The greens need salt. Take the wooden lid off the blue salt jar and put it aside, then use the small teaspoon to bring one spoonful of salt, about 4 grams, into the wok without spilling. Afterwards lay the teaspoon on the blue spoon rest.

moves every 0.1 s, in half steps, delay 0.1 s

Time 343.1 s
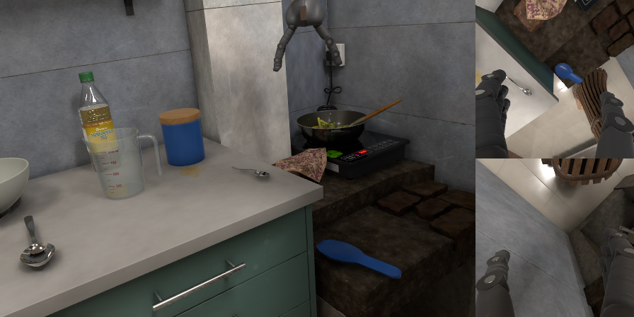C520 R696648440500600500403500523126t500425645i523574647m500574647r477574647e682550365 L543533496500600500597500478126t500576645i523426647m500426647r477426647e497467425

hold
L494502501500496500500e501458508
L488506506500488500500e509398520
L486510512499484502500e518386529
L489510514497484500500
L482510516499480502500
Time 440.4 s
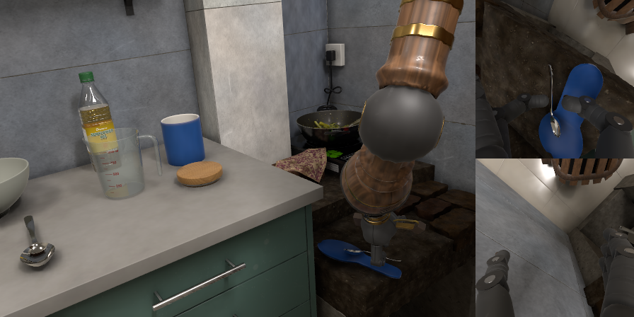C520 R696648440500600500403500523126t500425645i523574647m500574647r477574647e682550365 L577644450525591533450541423014t500518628i523400631m500486629r477399630e549539364

L491490518472490516500
L489490517474490517500i500499499
L490490515472490519500
L492490517471490518500
L494490513477472513500
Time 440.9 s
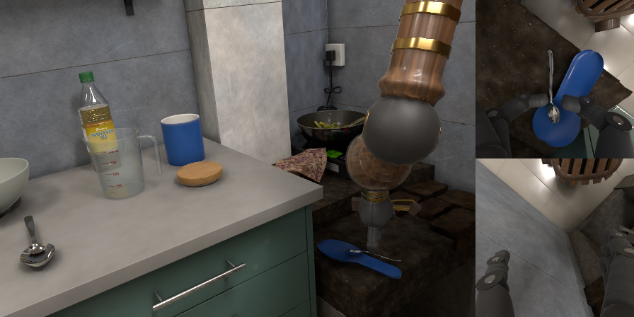C520 R696648440500600500403500523126t500425645i523574647m500574647r477574647e682550365 L574642454507599510455512412015t500517629i523398629m500484631r477398629e554544374

L497496508488436506500
L499500502497408500500
L500498500500400500500
L500498497500398500500
L500500500500398500500
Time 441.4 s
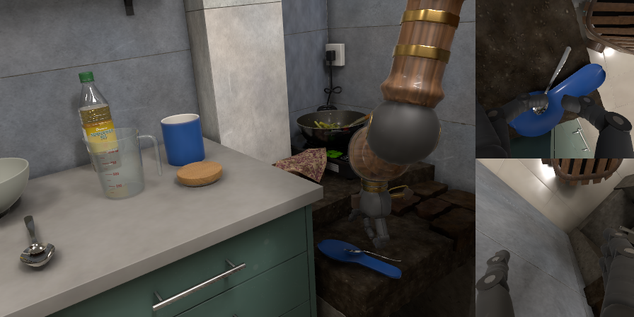C520 R696648440500600500403500523126t500425645i523574647m500574647r477574647e682550365 L573641455500600499515499401016t500517629i523398629m500484631r477398629e557546380

L500500500500398500500
L500500500500398500500
L500500500500398500500
L500500500500398500500
L500498500502398501500
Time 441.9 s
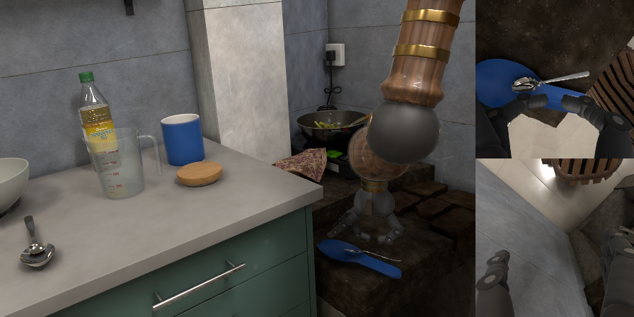C520 R696648440500600500403500523126t500425645i523574647m500574647r477574647e682550365 L573641455501600500590499456016t500517629i523398629m500484631r477398629e556546380

L501498498502398501500
L501500498500398500500
L500500500500398500500
L500500500500398500500
L500500500501398498500
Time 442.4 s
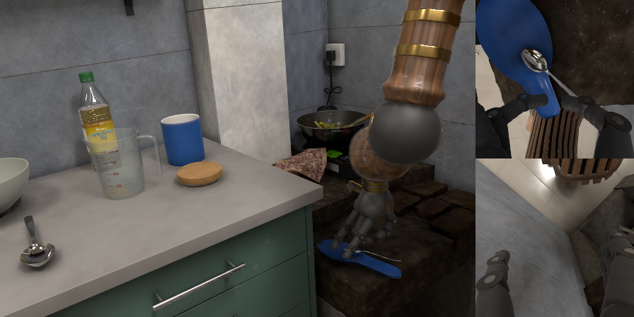C520 R696648440500600500403500523126t500425645i523574647m500574647r477574647e682550365 L573641455500600500587500549016t500517629i523398629m500484631r477398629e557546379

L501502498496416499500
L500506497484454500500
L498510499474482500500
L497512498470492499500
L498512496471492498500
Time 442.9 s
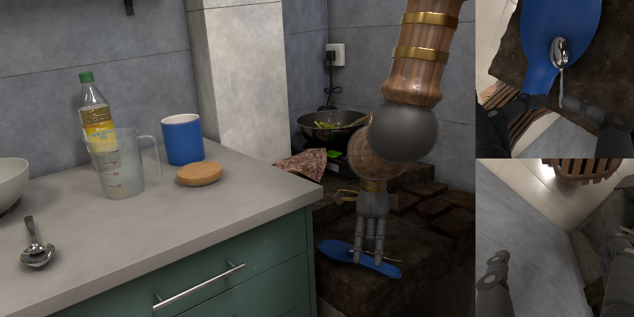C520 R696648440500600500403500523126t500425645i523574647m500574647r477574647e682550365 L573642455501600490544508589016t500517629i523398629m500484631r477398629e558547384

L498512496471492498500
L498510496477494500500
hold
L500500497497500500500
L500498500
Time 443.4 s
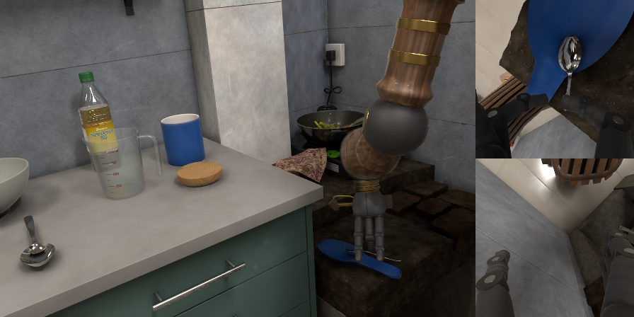C520 R696648440500600500403500523126t500425645i523574647m500574647r477574647e682550365 L572645453503595470539527588016t500517629i523398629m500484631r477398629e560549396

hold
hold
hold
hold
hold
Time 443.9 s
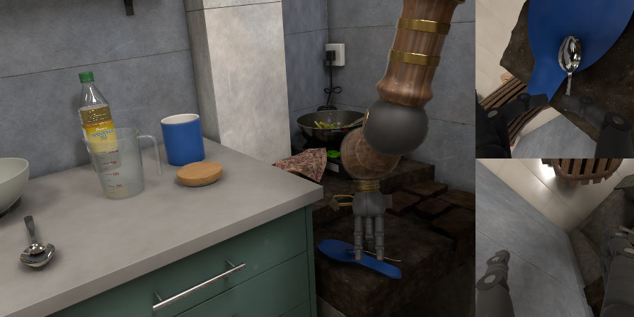C520 R696648440500600500403500523126t500425645i523574647m500574647r477574647e682550365 L572645454503595469539527588016t500517629i523398629m500484631r477398629e560549396

hold
hold
hold
hold
L508514506
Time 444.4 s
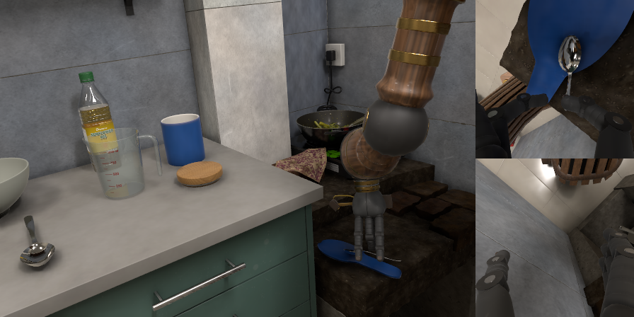C520 R696648440500600500403500523126t500425645i523574647m500574647r477574647e682550365 L572645453503595469539527588016t500517629i523398629m500484631r477398629e560549396

L516526512
L513526510
L503520505
L498516499
L498514499
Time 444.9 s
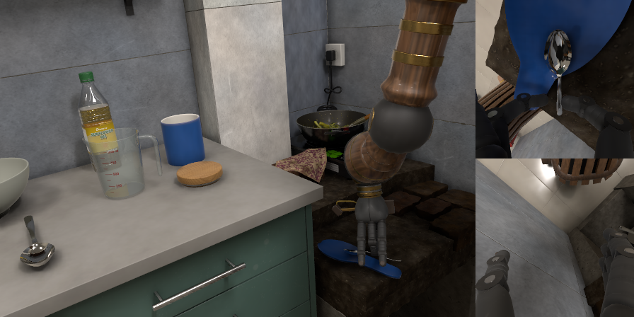C520 R696648440500600500403500523126t500425645i523574647m500574647r477574647e682550365 L574650455503595469539527588016t500517629i523398629m500484631r477398629e564550401

hold
L500502500
hold
hold
hold
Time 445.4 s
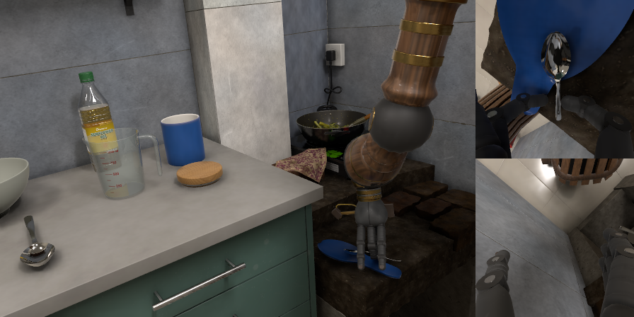C520 R696648440500600500403500523126t500425645i523574647m500574647r477574647e682550365 L574652455503595469539527588016t500517629i523398629m500484631r477398629e565550402

hold
hold
hold
Lm500501500
hold
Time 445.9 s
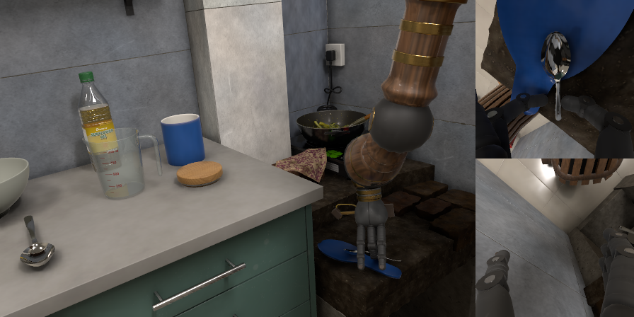C520 R696648440500600500403500523126t500425645i523574647m500574647r477574647e682550365 L574652455503595469539527588016t500517629i523398629m500484631r477398629e565550402

hold
Lt500495500
Lm500500501
Lm500499500
Lt500496500m500499500
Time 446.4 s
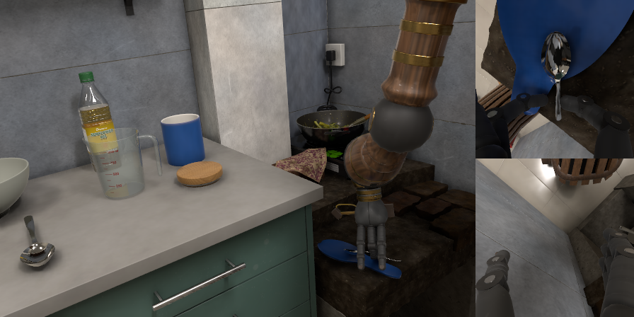C520 R696648440500600500403500523126t500425645i523574647m500574647r477574647e682550365 L574652455503595469539527588013t500515629i523398629m500484631r477398629e565550402

Lt500497500m500500499
Lt500497500m500501500
Lt500497500m500500501
Lt500497500m500500501
Lt500497500
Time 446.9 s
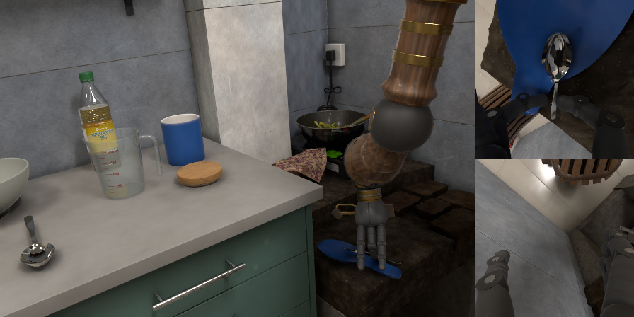C520 R696648440500600500403500523126t500425645i523574647m500574647r477574647e682550365 L574652455503595469539527588009t500510629i523398629m500484630r477398629e565550402

Lt500497500
Lt500501500m500501500
Lt500500499i500502502m500505498r500501501
Lt500500498i500504503m500506497r500503502
Lt500499498i500505504r500504503
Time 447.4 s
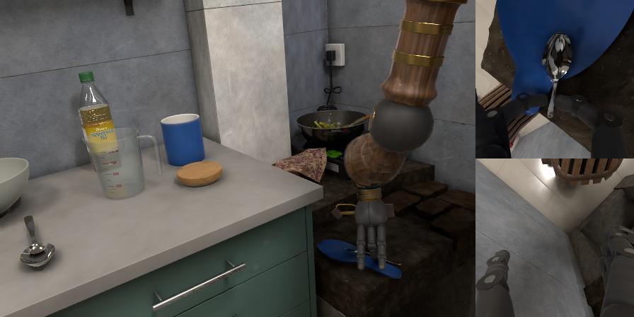C520 R696648440500600500403500523126t500425645i523574647m500574647r477574647e682550365 L574652455503595469539527588007t500508629i523398629m500484631r477398630e565550402

Lt500499499i500505504r500504503
Li500504503r500506505
Lt500499500i500504503m500502500
Lt500498499i500504503m500503499r500506505
Li500504503m500504499r500504502
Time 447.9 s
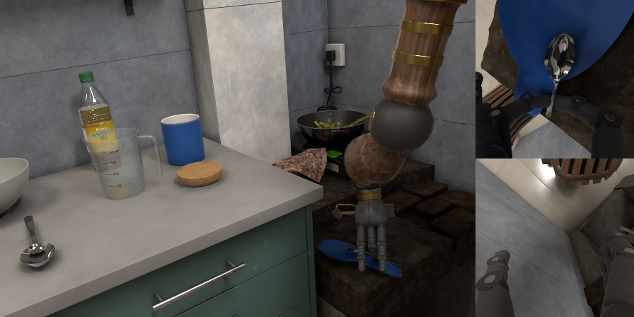C520 R696648440500600500403500523126t500425645i523574647m500574647r477574647e682550365 L574652455503595469539527588002t500508628i523404634m500488628r477405635e565550402

Lt500497498i500505503m500505498r500502501
Lt500496498i500506504m500506498r500501501
Li500506504m500507497r500506503
Lt500495497i500505503r500506504
Lt500494497i500506504m500508496r500504502
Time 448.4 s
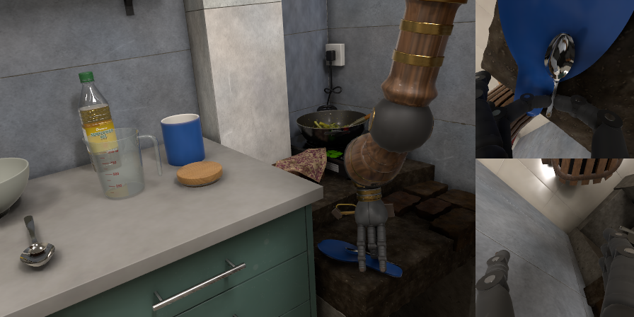C520 R696648440500600500403500523126t500425645i523574647m500574647r477574647e682550365 L574652455503595469539527588001t500507628i523412639m500489629r477409639e565550402

Li500507504m500509496r500505503
Li500507503
Li500505502r500505503
Li500503501
hold
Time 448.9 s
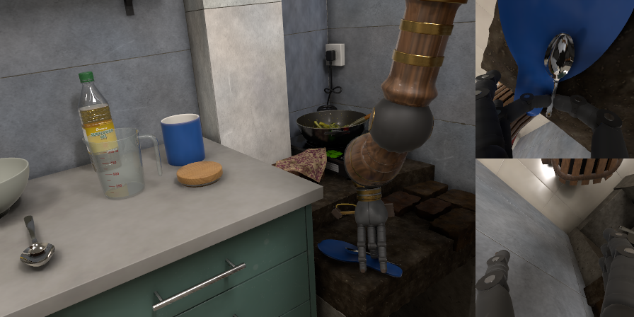C520 R696648440500600500403500523126t500425645i523574647m500574647r477574647e682550365 L574652455503595469539527588001t500507628i523421644m500488629r477417643e565550402

hold
hold
hold
L500492500502500494500
L498482499504502488500
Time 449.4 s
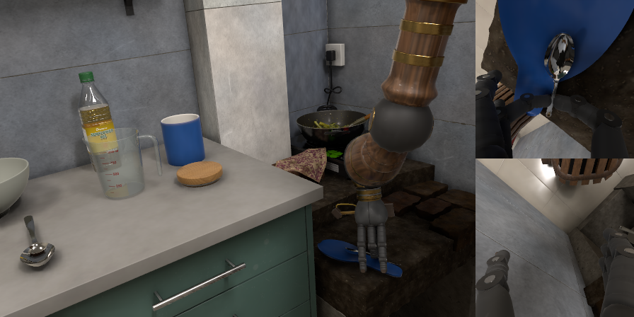C520 R696648440500600500403500523126t500425645i523574647m500574647r477574647e682550365 L574652455503595469539527588001t500507628i523422644m500488629r477419644e565550402

L490476497504506485500
L484480495507512485500
L479490494507514488500t500493495m500509495
L478500493506516489500t500494496
L477506494506518492500t500495497m500507497
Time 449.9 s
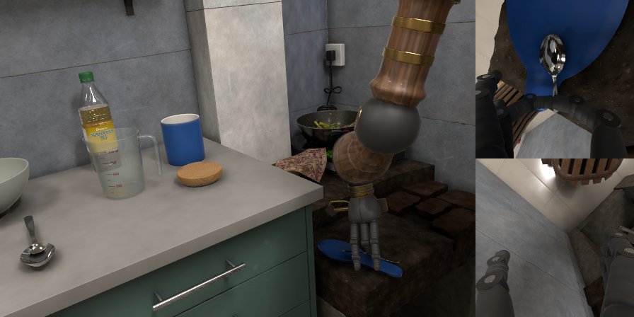C520 R696648440500600500403500523126t500425645i523574647m500574647r477574647e682550365 L572648455511596473547519586000t500505628i523422644m500492628r477419644e557548396

L478508493505516494500
L487504494
L497500498501502498500
Lt500495497
Lt500495498i500502501m500506498r500501500
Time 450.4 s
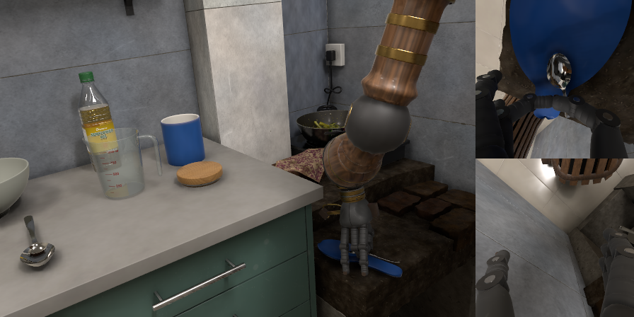C520 R696648440500600500403500523126t500425645i523574647m500574647r477574647e682550365 L567649453514596475558512581000t500505627i523422644m500492628r477419644e553547395

Lt500499500i500506503m500499501r500503501
Lt500501500i500498499r500499499
Li500492497m500499500r500495497
Lt500500499i500488494r500492496
Lt500499499i500490495m500501499r500492496
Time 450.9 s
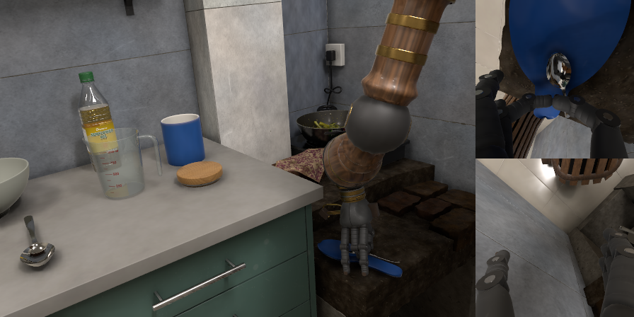C520 R696648440500600500403500523126t500425645i523574647m500574647r477574647e682550365 L567649453514596476558512581000t500506628i523423645m500490629r477420644e553547395

Lt500496498m500505498
Lt500494496i500501500m500509495r500501500
Lt500494497i500504502m500508496
Lt500499500i500507504m500501500r500507504
Lt500500501i500504502m500499501r500505502
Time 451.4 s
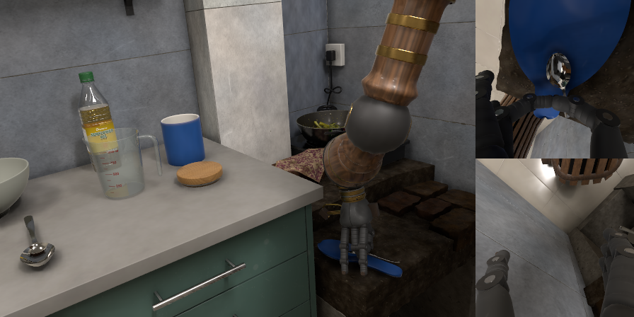C520 R696648440500600500403500523126t500425645i523574647m500574647r477574647e682550365 L567649453514596476558512581000t500505627i523415641m500492628r477414641e553547395

Lt500501500i500499499r500499500
Li500495497r500495497
Lt500500499i500493496r500493496
Lt500498498i500494497m500503498r500495497
Lt500495497i500498499m500507496r500499499
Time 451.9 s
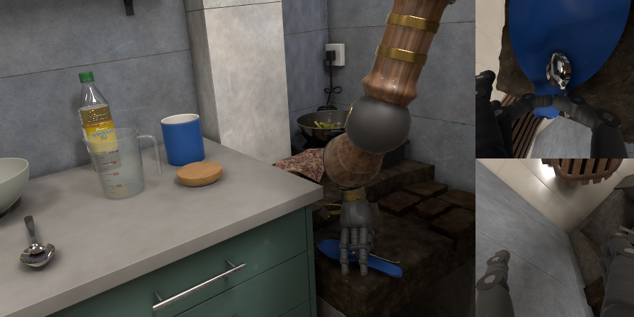C520 R696648440500600500403500523126t500425645i523574647m500574647r477574647e682550365 L567649453514596476558512581000t500506628i523414641m500490630r477413641e553547395

Lt500494497i500504502m500509495r500504502
Lt500497499i500507504m500504498r500507504
Lt500500501i500507504m500499501r500507504
Lt500501500i500502501r500502501
Li500497498r500497498
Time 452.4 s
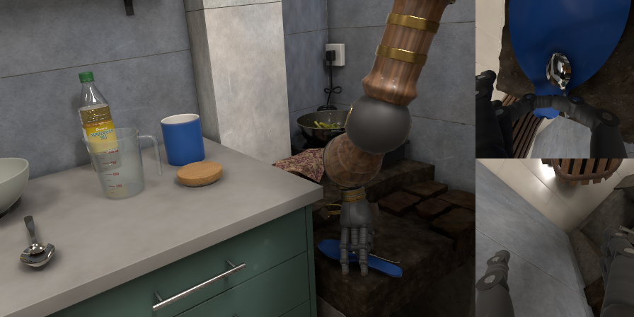C520 R696648440500600500403500523126t500425645i523574647m500574647r477574647e682550365 L567649453514596476558512581000t500505628i523417642m500491629r477417643e553547395

Li500494497r500494497
Lt500498499i500493496m500503498r500493496
Lt500495497i500498499m500507496r500497499
Lt500494497i500504502m500509495r500503502
Lt500497499i500507504m500504498r500507504
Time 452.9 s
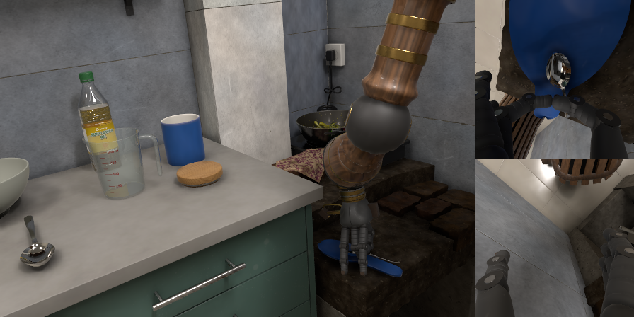C520 R696648440500600500403500523126t500425645i523574647m500574647r477574647e682550365 L567649453514596476558512581000t500505628i523411639m500491629r477411640e553547395

Lt500501500i500507504m500499500r500505503
Li500502501r500501500
Li500497498r500497498
Li500494497r500495497
Lt500497499i500494496m500504498r500495497
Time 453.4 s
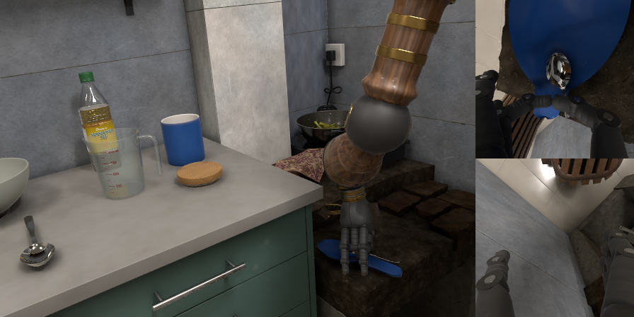C520 R696648440500600500403500523126t500425645i523574647m500574647r477574647e682550365 L567649453514596476558512581000t500506628i523417643m500490629r477416642e553547395

Lt500495497i500499499m500508496r500499500
Lt500494497i500504502m500509496r500504502
Lt500499499i500507504m500503499r500507504
Lt500501501m500499501r500504502
Li500499500m500499500r500500499
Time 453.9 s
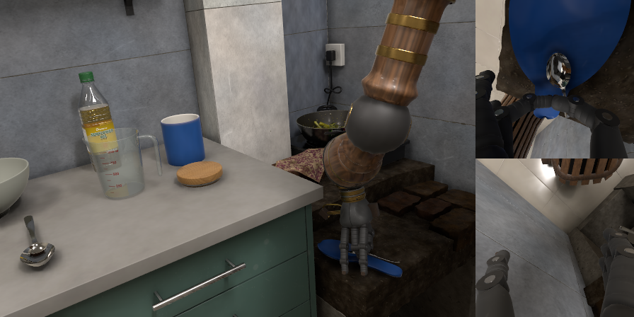C520 R696648440500600500403500523126t500425645i523574647m500574647r477574647e682550365 L567649453514596476558512581000t500504627i523416642m500491629r477416642e553547395

Li500495497r500496497
Li500494496r500494497
Lt500497498i500495497m500505498r500494497
Lt500495496i500499500m500509495r500499500
Lt500494496i500504503m500509495r500505503
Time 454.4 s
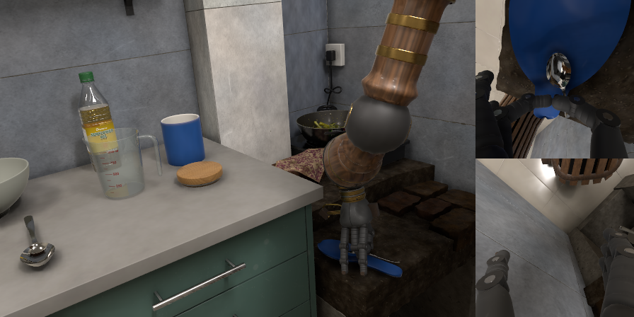C520 R696648440500600500403500523126t500425645i523574647m500574647r477574647e682550365 L567649453514596476558512581000t500505628i523413640m500490629r477412640e553547395

Lt500499499i500507504m500502499r500507504
Lt500501501i500505503m500499501r500505503
Li500501500r500501500
Li500496498r500496498
Li500494496r500494497
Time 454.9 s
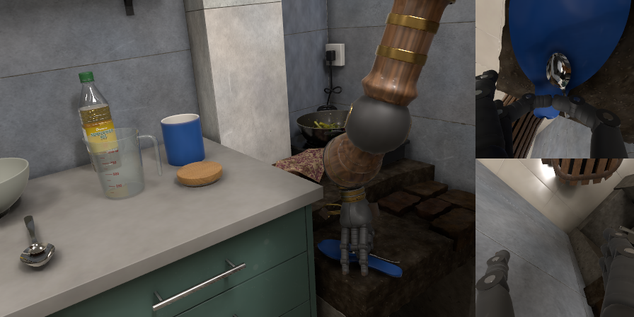C520 R696648440500600500403500523126t500425645i523574647m500574647r477574647e682550365 L567649453514596476558512581000t500506628i523417643m500490630r477417643e553547395

Lt500497498i500494496m500504497r500494497
Lt500495496i500499499m500508495r500499499
Lt500494496i500505503m500509495
Lt500499499i500507504m500502499r500506503
Lt500501501i500507504m500499501
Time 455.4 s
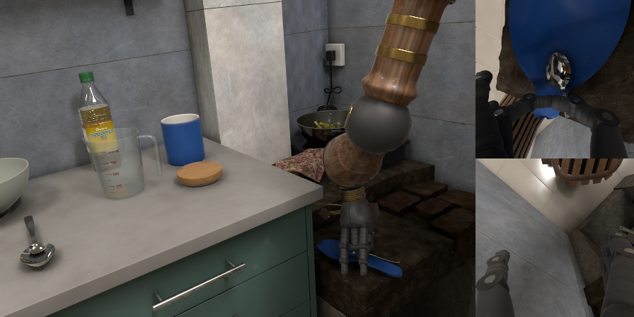C520 R696648440500600500403500523126t500425645i523574647m500574647r477574647e682550365 L567649453514596476558512581000t500504627i523413640m500491629r477412640e553547395

Li500499500r500502501
Li500495497r500498499
Li500493496r500495497
Lt500498499m500504498r500495497
L500496500503496500500t500501499i500494496m500502498r500494496
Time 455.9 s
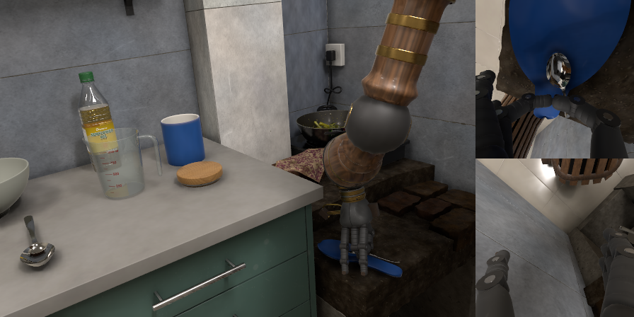C520 R696648440500600500403500523126t500425645i523574647m500574647r477574647e682550365 L567649453514596476558512581000t500506628i523414641m500490630r477414641e553547395

L502494504506494499500t500509501i500490493m500495500r500490493
L502494504507492501500t500515502i500488491m500490501r500488491
L503496502507490501500t500515502i500490492m500490502r500490492
L503500502507490501500t500510500i500493495r500493495
L502500504507492501500
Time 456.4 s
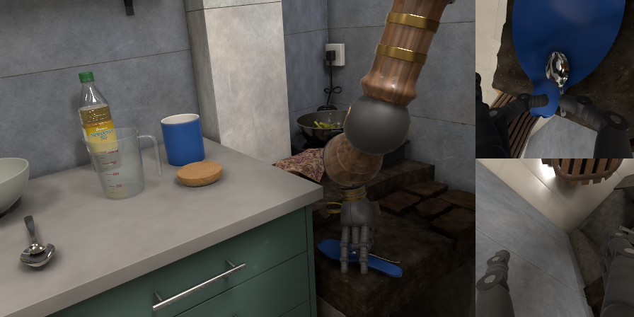C520 R696648440500600500403500523126t500425645i523574647m500574647r477574647e682550365 L568648454515597481553508584016t500516629i523401632m500483630r477401632e552546392

Lm500499500
L500504500
L500508500
L500510500
L500510500
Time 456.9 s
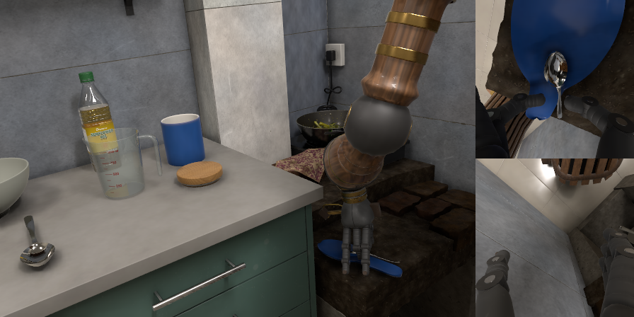C520 R696648440500600500403500523126t500425645i523574647m500574647r477574647e682550365 L568649455515598485550506587023t500521628i523397629m500480631r477397629e552546392

L501510498
hold
hold
hold
hold
